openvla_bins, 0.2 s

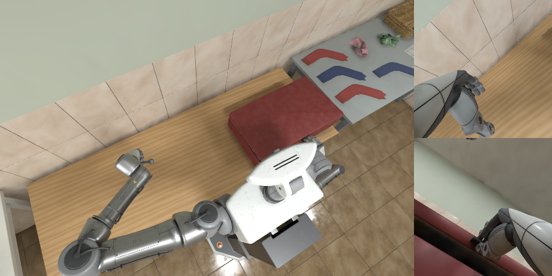R 638 14 1402, -56 -69 45, -6 -51 -86, 2, tips 17 39 134, 24 57 135, 6 58 135, -11 58 131. L -322 133 1083, 7 57 82, 36 75 -55, 74, tips 11 -6 134, 24 -96 135, 7 -96 135, -11 -96 131. Base. Camera 1459, 1 -40 -92

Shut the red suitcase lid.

129 131 133 131 128 130 0 128 128 128 128 128 128 128 128 128 128 128 128 128 128 128 128 128 128 181 128 128 128 128 128 128 128 128 128 128 128 128 128 128 128
